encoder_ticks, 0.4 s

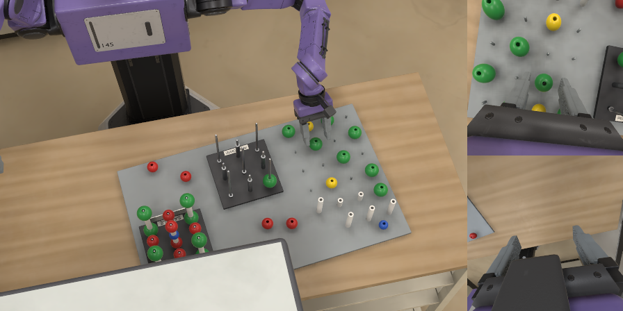R joints 155 -3 -23 77 42 -98 8, 528 -363 1089, 0 0 -100, 0 -100 0, 94. L joints 145 114 44 122 36 99 -6, 439 476 867, 42 7 -91, 17 -99 0, 49. Torso joints 650. Base. Camera 1349 202 2542, -47 2 -88, 13 99 -4
3817,2014,1783,2923,2526,934,2136,94,3693,3340,2550,3441,2457,3175,1981,49,650,0,0,2048

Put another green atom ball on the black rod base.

3817,2014,1783,2922,2526,933,2137,94,3688,3356,2515,3438,2445,3134,1999,49,650,0,0,2048
